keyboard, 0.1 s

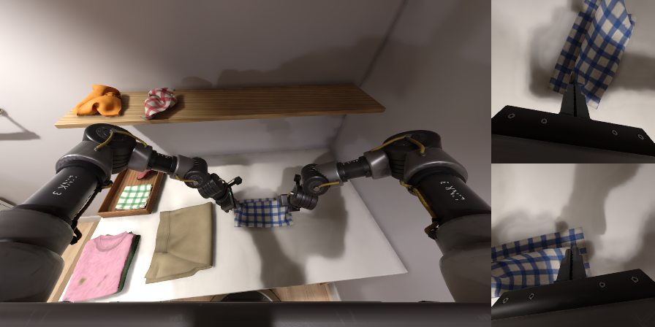R 189 679 375, -4 91 42, 100 0 9, 2. L -38 680 360, 42 90 12, 27 0 -96, 2. Base. Head 0 48. Camera 1525, 0 74 67, 100 0 0

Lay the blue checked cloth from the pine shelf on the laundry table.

R> f4 w4 i1 L> a1 f5 w5
